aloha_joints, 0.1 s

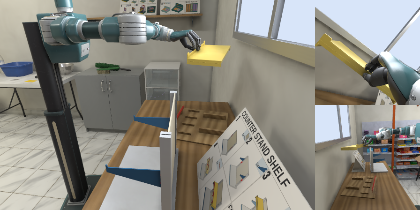R joints 90 25 -94 102 13 -99 96, 667 -58 419, 59 -25 -77, 70 -31 64, 0, tips 16 41 123, 22 56 125, 4 55 125, -12 56 121, -27 51 108. Torso joints 825. Base. Camera 432 -1005 541, 3 92 -40, 100 -5 -3
[1.575, 0.445, -1.640, 1.785, 0.229, -1.732, 1.681, 0.00, 0.016, 0.041, 0.123, 0.022, 0.056, 0.125, 0.004, 0.055, 0.125, -0.012, 0.056, 0.121, -0.027, 0.051, 0.108, 0.825, 0.000, 0.000, 0.000]

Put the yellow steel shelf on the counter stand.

[1.577, 0.444, -1.642, 1.787, 0.222, -1.735, 1.682, 0.00, 0.018, 0.070, 0.108, 0.019, 0.033, 0.114, 0.004, 0.046, 0.120, -0.012, 0.052, 0.119, -0.027, 0.051, 0.108, 0.825, 0.000, 0.000, 0.000]
